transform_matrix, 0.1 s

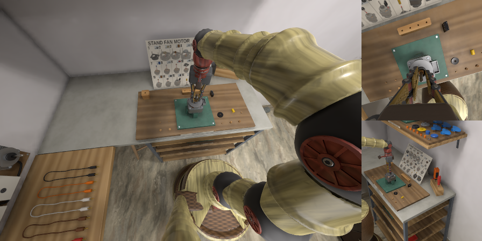R 455 125 167, -1 0 -100, -10 -99 0, 20. Camera 39 195 677, 47 2 -88, 3 -100 0
matrix: 0.995 -0.102 -0.006 0.455 -0.102 -0.995 -0.003 0.125 -0.006 0.004 -1.000 0.167; gripper: 0.020

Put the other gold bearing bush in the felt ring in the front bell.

matrix: 0.995 -0.102 -0.006 0.455 -0.102 -0.995 -0.003 0.125 -0.006 0.004 -1.000 0.177
